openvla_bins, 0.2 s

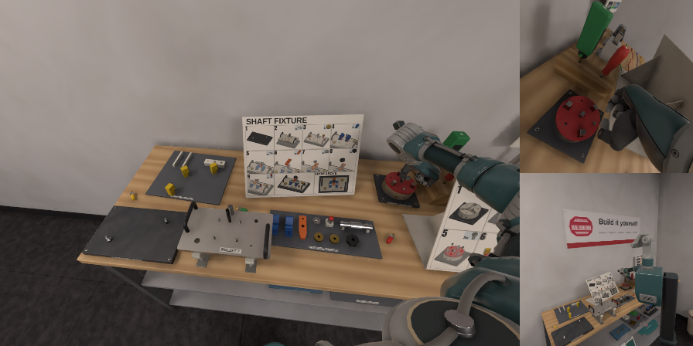R 525 28 729, 7 65 76, 99 6 -14, 6, tips 17 32 106, 18 62 108, 6 44 74, -10 40 66, -21 39 59. Base. Head -20 47. Camera 662, 0 -68 -73

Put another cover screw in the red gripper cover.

128 126 126 127 126 126 15 128 128 128 128 128 128 128 128 128 128 128 128 128 128 128 128 128 128 128 128
